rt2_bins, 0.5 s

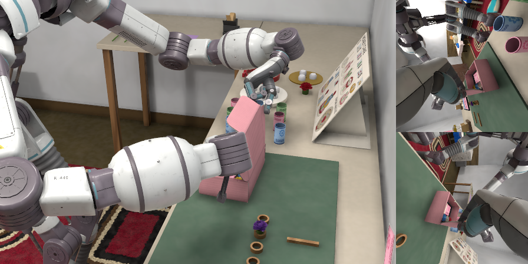R 681 -126 176, 40 71 -58, -87 49 0, 0, tips 21 49 152, 25 66 154, 9 54 80. L 705 170 178, 29 -77 -57, 94 35 0, 0, tips 21 -51 152, 25 -68 154, 9 -54 80. Base. Camera 872 -1222 900, -23 84 -50, 97 25 -2

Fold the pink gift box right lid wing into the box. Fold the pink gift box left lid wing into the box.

0 121 130 127 128 128 82 254 128 128 128 128 128 128 128 128 128 121 126 127 129 128 174 255 128 128 128 128 128 128 128 128 128 128 128 128
